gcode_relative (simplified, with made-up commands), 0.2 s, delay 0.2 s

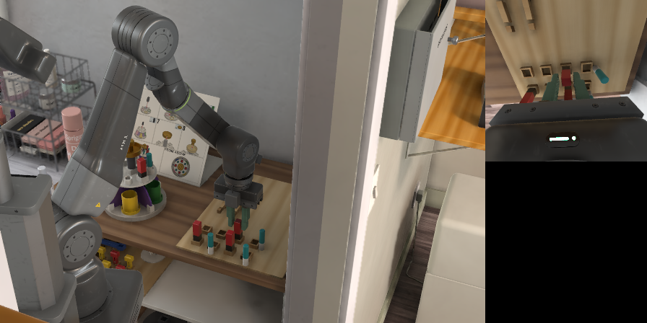R 342 -333 66, 0 0 -100, -32 -95 0, 25. Base. Camera -1002 -455 1126, 84 7 -55, 9 -100 1

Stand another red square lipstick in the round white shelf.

G91 G1 X0.0 Y0.0 Z0.0 A0.0 B0.0 C0.0 S11.4
